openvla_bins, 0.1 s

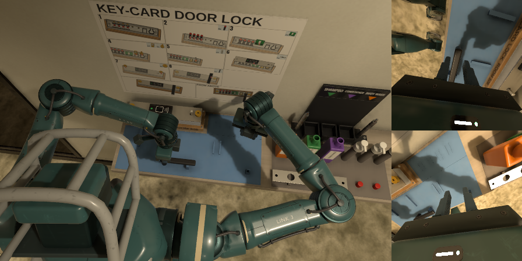R 176 11 972, 5 37 93, 93 33 -18, 29. L -104 85 1014, -9 46 88, 13 -87 47, 30. Base. Camera 1034, 0 -44 -90

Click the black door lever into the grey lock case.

128 128 128 128 128 128 67 128 130 133 128 128 128 71 128 128 128
